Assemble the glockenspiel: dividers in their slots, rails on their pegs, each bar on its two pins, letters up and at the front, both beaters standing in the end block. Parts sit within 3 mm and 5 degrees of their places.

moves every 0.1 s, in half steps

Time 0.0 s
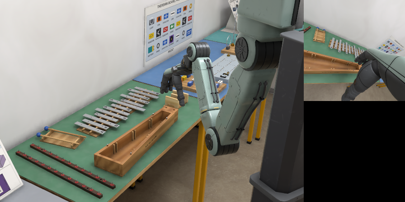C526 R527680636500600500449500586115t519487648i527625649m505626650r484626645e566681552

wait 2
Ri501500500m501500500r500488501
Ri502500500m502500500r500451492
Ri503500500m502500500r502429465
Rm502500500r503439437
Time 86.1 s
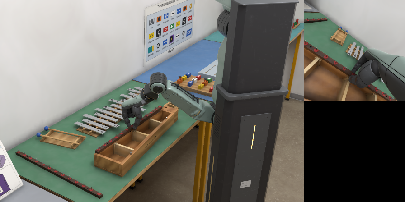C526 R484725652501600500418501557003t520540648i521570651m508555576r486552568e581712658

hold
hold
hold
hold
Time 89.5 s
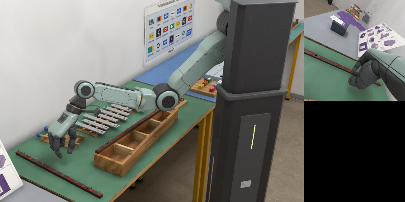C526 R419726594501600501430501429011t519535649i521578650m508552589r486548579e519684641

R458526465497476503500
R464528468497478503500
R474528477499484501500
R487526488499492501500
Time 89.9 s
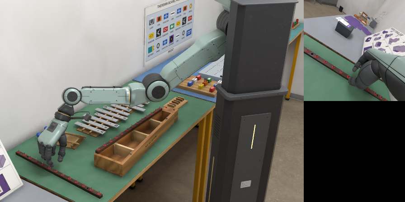C526 R412732587501600500441501419011t519535649i521578650m508552589r486548579e509672638

R495518497
R500508500500498503500
R500502500
hold
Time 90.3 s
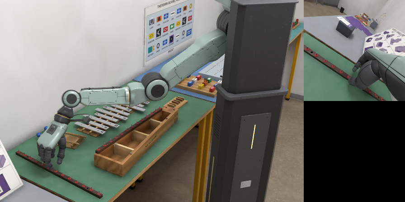C526 R412733587500600500442500419011t519535649i521578650m508552589r486548579e508671638

hold
hold
R500510500
R500520500
R500524500
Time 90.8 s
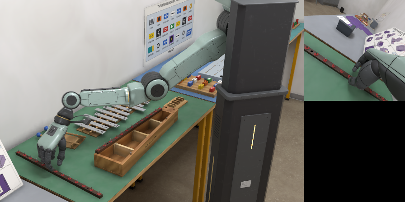C526 R412736587500600500442500419011t519535649i521578650m508552589r486548579e508670638

R500524500
R500522500
R500518500
R500514500
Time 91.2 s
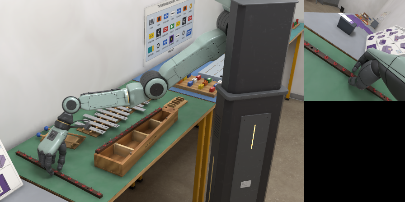C526 R412741587500600500442500419011t519535649i521578650m508552589r486548579e507669638

R500512500
R500508500
hold
hold
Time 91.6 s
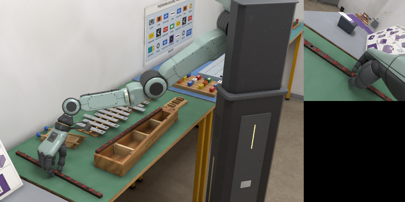C526 R411742587500600500442500419011t520535649i521577650m508552589r486548579e506668638

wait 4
Rt500504500i500498500
R501502501t500505500i501496500
hold
Rt500505500i501496500
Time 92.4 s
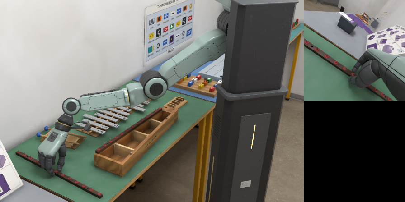C526 R411742587500600500442500419006t520538649i522574650m508552589r486548579e506669638

Rt500505500i500496500
Rt500505500
Rt500502499i499500500
Rt500506498i500496499m500500499r500500499
Rt501511496i502491497m500500496r500500497
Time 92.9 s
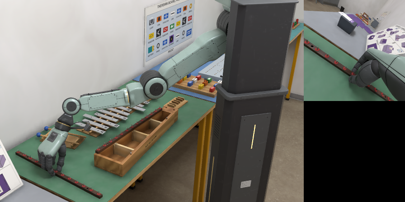C526 R411742587500600500442500419003t520540649i521572650m508552589r486548579e506669638

Rt501513496i502488496r500500496
R500500500m500500496
R503486500m500500496r500500497
R501468501i502488496m500500496r500500497
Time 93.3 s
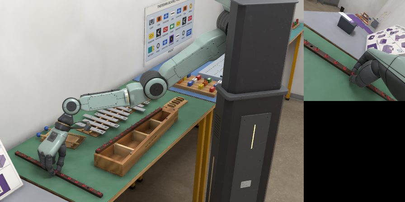C526 R412741587500600500442500419002t520542648i521572650m508553584r486548575e507669638

R501452501m500500496r500500497
R505448503499502499500m500500496r500501497
R516450509499506499500t501512496r500501497
R524452518500510497500m500500497r500501497
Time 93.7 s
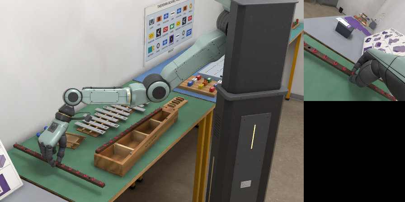C526 R413730588500600499440499420002t519542648i522571650m508553579r486549571e510674639

R535458525500512497500m500500497r500501497
R542464529500514497500
R545468532500516497500t502512497m500501498r500502498
R549470534500520497500
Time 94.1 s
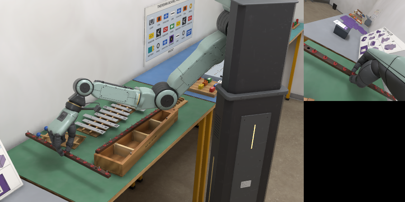C526 R422722594500600499432499427002t519542648i522571650m508553576r486551568e519685642

R557472537499524496500
R566474541499526496500
R571476544500530497500
R577482544502534496500
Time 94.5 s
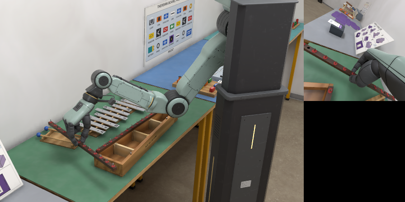C526 R436716604501600497418499443002t519542648i522571650m508554576r486552567e532695646

R582488545502538496500
R585492545503538497500
R586494546503538497500
R585496545503540497500
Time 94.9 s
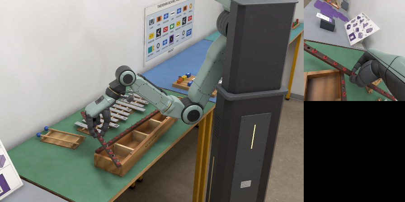C526 R454713614501600498405500469002t519542649i522571650m508554576r486552567e549704649

R587498543504540496500
R587500543504538496500
R585500542504538496500
R584502543504538496500
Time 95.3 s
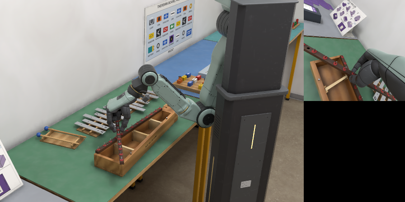C526 R474713624502600499400502499002t519542649i522571650m508554576r486552567e565710652

R587502543504538496500
R587502543504538496500
R587502541503538497500
R581506537503536497500
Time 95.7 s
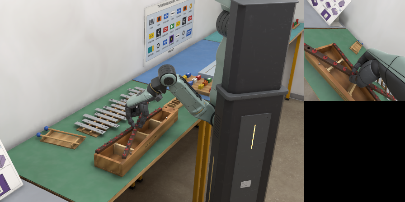C526 R493713634502600500404502528002t519542649i522571650m508554576r486552567e580712657

R570514531502532496500
R554520525502524496500
R529524514502514496500
R510524505t503512496
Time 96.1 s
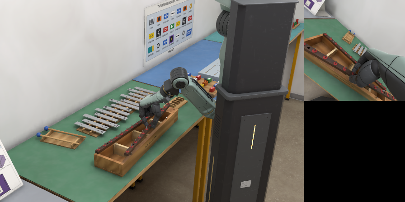C526 R505717639503600500411503545002t519542649i522571650m508554576r486552567e590712662

R503514500
R501504499
R500500500
hold
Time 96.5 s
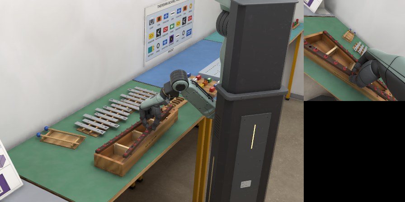C526 R505719639504600500411504545002t520542648i522571650m508554576r486552567e592712662

hold
hold
R500506500503504503500
R500510500505508506500
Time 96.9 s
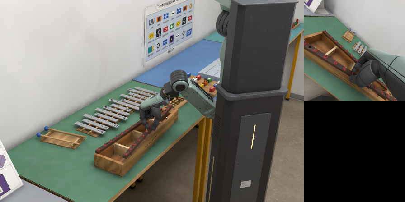C526 R505719639504600501412503547002t520542648i522571650m508554576r486552567e592712663

R500510500
R500508500
R500506500
hold
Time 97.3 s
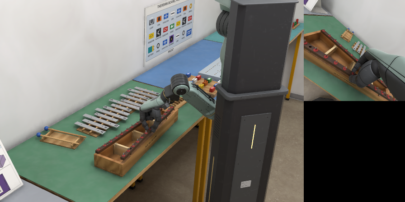C526 R505721639502600502413500549002t520542648i522571650m508554576r486552567e593712664

hold
hold
hold
R501500501
R503504500
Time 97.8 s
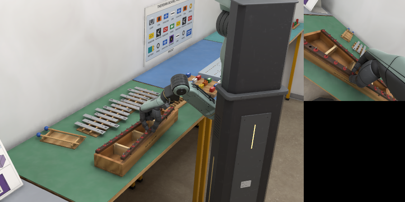C526 R505721640502600502413501549002t520542648i522571650m508554576r486552567e594712664

R503506500
R501506499
R500508500
R500508500
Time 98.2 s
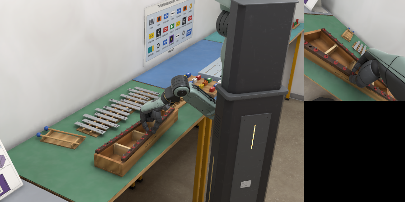C526 R505723639502600502413500548002t520542648i522571650m508554576r486552567e595712665

R500506500
R500504500501500501500
R500502500503500503500
R500504500500500503500
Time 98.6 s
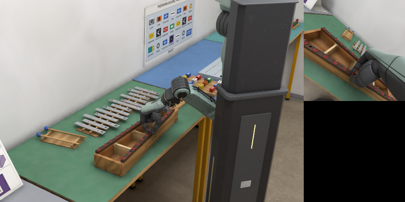C526 R505724639501600503413499549002t520542648i522571650m508554576r486552567e596712665

R500506500
R501506501499500501500
R501506501
R500506500499500501500
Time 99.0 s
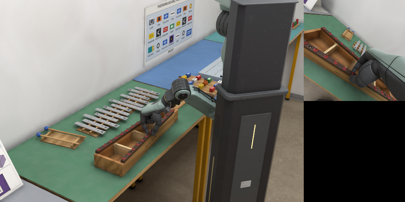C526 R505726640500600502413499549002t520542648i522571650m508554576r486552567e597712666

R500504500
hold
hold
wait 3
Rt501506498i501494498
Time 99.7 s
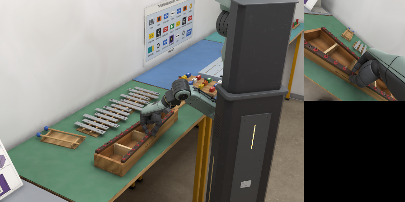C526 R505726640499600502413499549002t520542648i522571650m508554576r486552567e598712667

Rt500499500i500499500
R500498500i500501500
hold
Rt500499500i500501500
Ri500501500
Rt500497500i499504500
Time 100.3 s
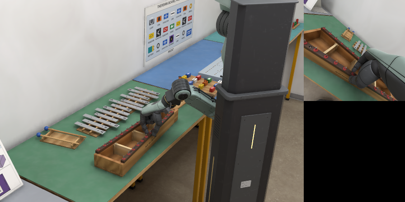C526 R505726640499600502413499549006t520539648i522574650m508554576r486552567e598712667

hold
Rt500497500i499502500m500500502r500499503
R500490500t500497500i500502500m500501505r500497507
R500472500t500496500i499503500m500499505r500497508
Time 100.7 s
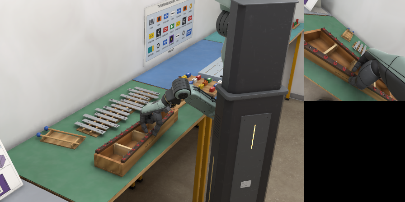C526 R505724640499600502413499549011t519535649i521577650m508554579r486549572e597712666

R498460504499498499500m500499509r500498508
R495456510500496497500m500499505r500500506
R487462528503492495500t500499500m500501505r500500504
R477474552505486493500m500500503
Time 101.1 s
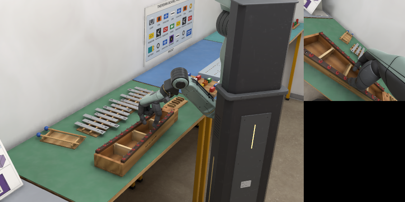C526 R503716644502600503410501544015t519533648i520580650m508553586r486549579e592712662

R473486569506482492500m500500503
R476490575509478492500
R478494578509476492500m500500502
R482498580509476495500
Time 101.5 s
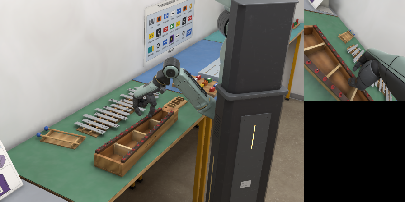C526 R498714661508599509404505528015t519533649i520580650m508553589r486548579e587713660

R491500580509476498500
R497502581509476498500
R498502579507476499500
R503504575506474500500
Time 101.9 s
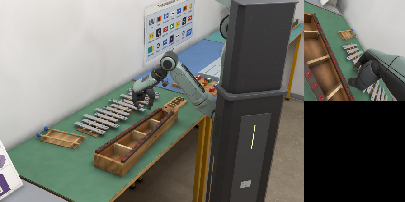C526 R497714680507599515401506509015t519533649i520580650m508553589r486548579e586712660

R505504575507474502500
R508506576507476502500
R510506577505476503500
R510506577504476502500
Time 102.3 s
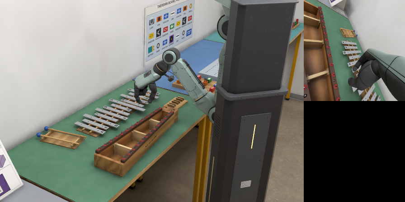C526 R498715697502598519401504489015t519533649i520580650m508553589r486548579e585712661

R511508581504474502500
R509512588505472503500
R510512593505470503500
R511514603505468503500
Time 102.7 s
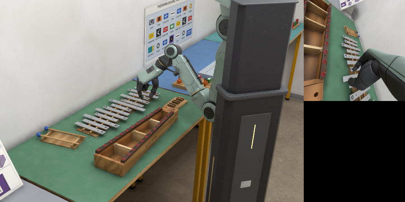C526 R500718717494597522406502467015t519533649i520580650m508553589r486548579e579712668

R509518612505466503500
R507520617505464503500
R507520619505462506500
R506520615505464506500
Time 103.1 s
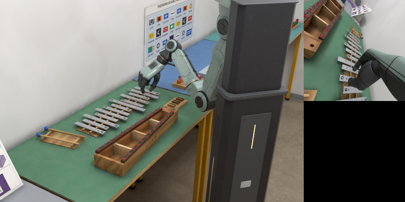C526 R501722743483596521419499441015t519533649i520580650m508553589r486548579e572708686

R506518609504466504500
R505518602504468504500
R504518595504472504500
R503518588504474504500
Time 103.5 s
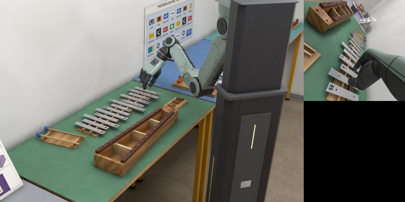C526 R501727766475595518435497424015t519533649i520580650m508553589r486548579e566699705

R504522580504476504500
R503524567505480503500
R502524544504488502500
R501520523503494500500
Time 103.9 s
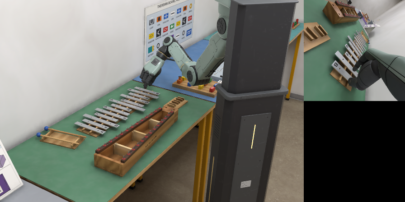C526 R502732778470594516446497416015t519533649i520580650m508553589r486548579e563690719

R501512507
hold
R500500500
R500500500500500500500
hold
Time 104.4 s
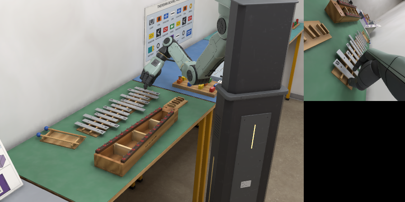C526 R502733779470594516447497415015t519533649i520580650m508553589r486548579e563690720

hold
R499508501
R496518501
R496520501
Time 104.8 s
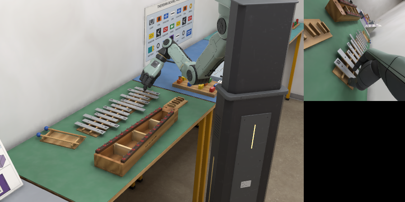C526 R501736779470594516447497415015t519533649i520580650m508553589r486548579e563690720

R500516500
R501514499
R501512501
R501510501
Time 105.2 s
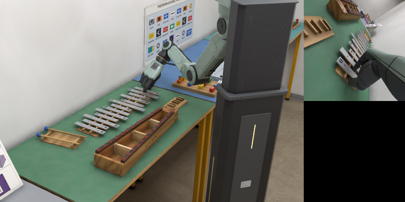C526 R501739779470594516447497415015t519533649i520580650m508553589r486548579e563690720

R501508501
hold
hold
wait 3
Rt500503500i500496500
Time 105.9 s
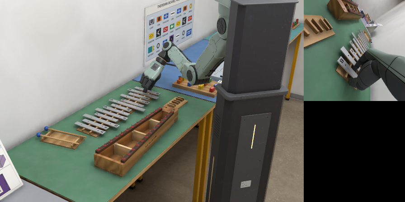C526 R501739779470594516447497415015t519533649i520580650m508553589r486548579e563690719

Rt500505500i501495500
Ri501495500
Rt500504500i501494500
Rt500501499i500497499
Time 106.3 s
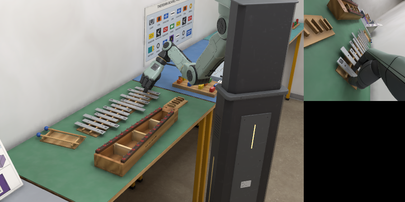C526 R501739779470594516447497415009t519536649i521576651m508553589r486548579e563690719

Rt501505498i501493498m500500498r500500498
Rt501509497i501490497m500500496r500500496
Rt501510497
Rt501510498m500500496r500500496
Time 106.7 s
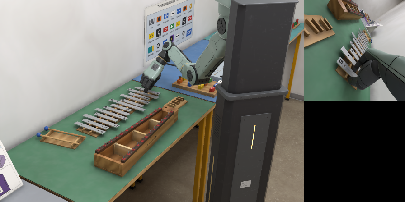C526 R501739779470594516447497415008t520536648i521575650m508553586r486548576e563690719

Rm500500496r500500497
Rm500500496r500500497
Rm500500496r500501497
hold
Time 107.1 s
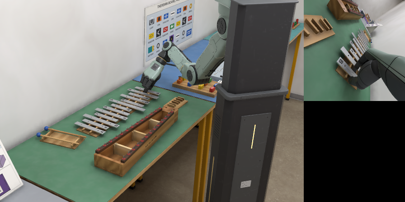C526 R501739779470594516447497415008t520537648i521575650m508553581r486549572e563690719

R500490500m500500496r500501497
R500472500
R497460487m500500497r500501497
R495456464501502501500m500501498
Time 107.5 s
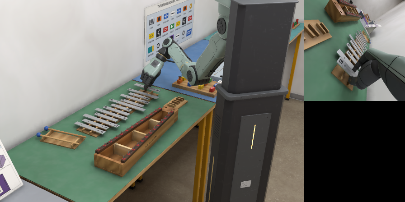C526 R501733777470594516447498415008t520537648i521575650m508553577r486550569e563690719

R491460439500506503500
R488466414498506504500r500501499
R486472403500506503500
R485474393500506503500
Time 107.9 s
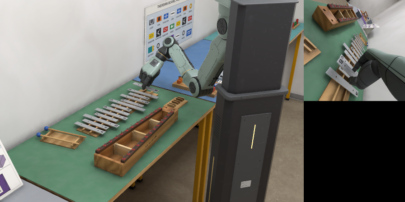C526 R498725758468593519442497418009t520537648i521575650m508554576r486551567e566699705

R486474384
R487474383499502501500
R487476383
R489478382497502500500
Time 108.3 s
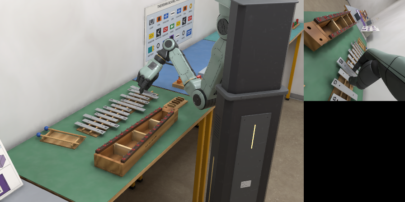C526 R496719733468593520441497420009t520537648i521575650m508554576r486551567e569707689

R489480382
R492482382496498498500
R493484381
R493488381497496500500
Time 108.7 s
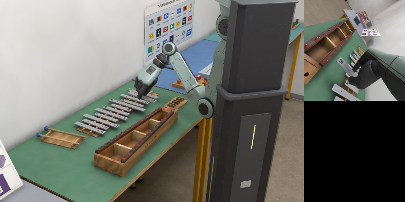C526 R494715706470593520441498419009t520537648i521575650m508554576r486551567e574711675

R496492381496494498500
R499494381496494498500
R499496381497494500500
R500498382497494500500
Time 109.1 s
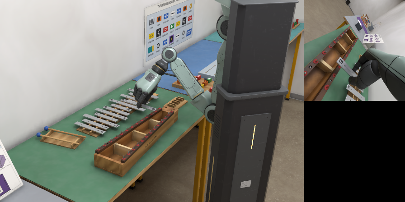C526 R494714680470594518444498417009t520537648i521575650m508554576r486551567e581712664

R500500385497494500500
R500504391497494500500
R501506395496494501500
R500510404497494503500
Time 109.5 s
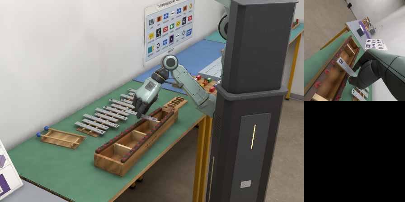C526 R495715656470594516447498415009t520537648i521575650m508554576r486551567e589712660

R501516416
R501522441499496501500
R500526470
R501518489
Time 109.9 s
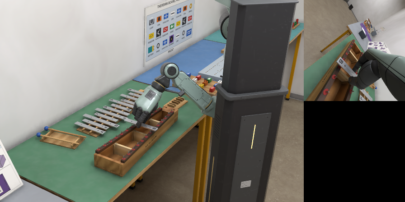C526 R495719645470594516449498414009t520537648i521575650m508554576r486551567e595712660

R500506497
hold
R500502500499500501500
hold
